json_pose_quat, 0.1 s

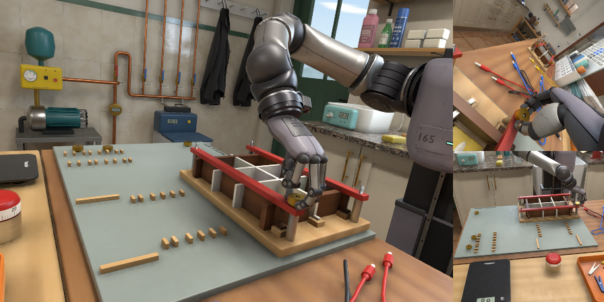R 480 -19 99, 0 0 -100, 8 100 0, 19, tips 13 23 105, 20 56 106, 5 55 105, -8 36 47. Base. Camera 803 257 261, -55 -80 -25, -83 54 12
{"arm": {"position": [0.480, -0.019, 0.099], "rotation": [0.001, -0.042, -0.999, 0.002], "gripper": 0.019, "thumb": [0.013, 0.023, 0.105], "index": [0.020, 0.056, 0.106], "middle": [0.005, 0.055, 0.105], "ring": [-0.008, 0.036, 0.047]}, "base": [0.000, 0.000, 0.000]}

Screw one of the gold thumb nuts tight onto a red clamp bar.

{"arm": {"rotation": [0.002, 0.006, -1.000, 0.002], "gripper": 0.021, "thumb": [0.013, 0.021, 0.105], "index": [0.020, 0.058, 0.106], "middle": [0.004, 0.057, 0.105]}}
